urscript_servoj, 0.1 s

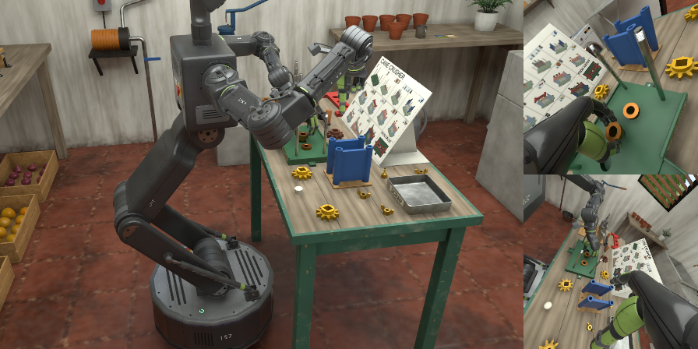R joints 107 86 -74 104 124 -93 -34, 348 -364 1116, -2 0 -100, 45 89 -1, 96, tips 15 -12 123, 24 105 124, 6 106 125, -10 41 66, -22 39 60. L joints 83 29 -101 126 42 -66 71, 375 -11 858, -1 0 -100, -79 61 1, 29, tips 15 -25 124, 24 -69 125, 6 -69 125, -10 -43 56, -22 -42 51. Torso joints 380. Base. Camera -231 -1501 1615, 25 83 -50, 96 -29 0
servoj([1.8673, 1.4969, -1.2847, 1.8160, 2.1694, -1.6255, -0.5929]) # right
rq_move(0) # right
set_thumb([0.015, -0.012, 0.123]) # right
set_index([0.024, 0.105, 0.124]) # right
set_middle([0.006, 0.106, 0.125]) # right
set_ring([-0.010, 0.041, 0.066]) # right
set_little([-0.022, 0.039, 0.060]) # right
servoj([1.4411, 0.5070, -1.7544, 2.1961, 0.7300, -1.1586, 1.2341]) # left
rq_move(178) # left
set_thumb([0.015, -0.025, 0.124]) # left
set_index([0.024, -0.069, 0.125]) # left
set_middle([0.006, -0.069, 0.125]) # left
set_ring([-0.010, -0.043, 0.056]) # left
set_little([-0.022, -0.042, 0.051]) # left
set_torso([0.380])
set_base([0.000, 0.000, 0.0000])

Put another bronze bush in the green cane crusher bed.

set_index([0.023, 0.106, 0.124]) # right
set_little([-0.021, 0.039, 0.059]) # right
servoj([1.4317, 0.5117, -1.7598, 2.1926, 0.7181, -1.1520, 1.2316]) # left
rq_move(217) # left
set_thumb([0.017, -0.042, 0.120]) # left
set_index([0.023, -0.060, 0.123]) # left
set_middle([0.006, -0.061, 0.122]) # left
set_ring([-0.010, -0.044, 0.055]) # left
set_base([0.000, 0.000, -0.0003])
